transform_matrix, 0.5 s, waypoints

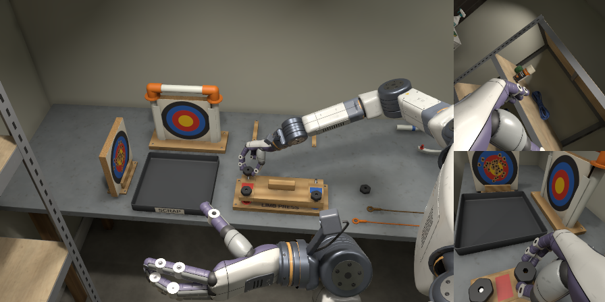R 656 -318 918, 18 43 -88, 92 -39 0, 30, tips 15 23 124, 24 68 126, 6 67 125, -10 42 56, -22 42 51. L 497 404 1553, 96 -26 9, -26 -97 0, 96, tips 15 12 123, 21 -106 124, 4 -106 125, -13 -107 122, -28 -104 102. Base. Camera 279 735 2091, 28 -66 -70, -93 -36 -4
right matrix: 0.351 0.919 0.182 0.656 0.811 -0.395 0.431 -0.318 0.468 -0.004 -0.884 0.918; gripper: 0.030; thumb: 0.015 0.023 0.124; index: 0.024 0.068 0.126; middle: 0.006 0.067 0.125; ring: -0.010 0.042 0.056; little: -0.022 0.042 0.051
left matrix: -0.084 -0.258 0.963 0.497 0.026 -0.966 -0.256 0.404 0.996 0.004 0.088 1.553; gripper: 0.096; thumb: 0.015 0.012 0.123; index: 0.021 -0.106 0.124; middle: 0.004 -0.106 0.125; ring: -0.013 -0.107 0.122; little: -0.028 -0.104 0.102
base: 0.000 0.000 0.000

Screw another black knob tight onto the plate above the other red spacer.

right matrix: 0.353 0.918 0.182 0.657 0.811 -0.397 0.429 -0.318 0.466 -0.004 -0.885 0.913; gripper: 0.015; thumb: 0.016 0.039 0.120; index: 0.023 0.060 0.123; middle: 0.006 0.060 0.122; ring: -0.011 0.042 0.056
left matrix: -0.084 -0.258 0.963 0.498 0.026 -0.966 -0.256 0.404 0.996 0.004 0.087 1.553
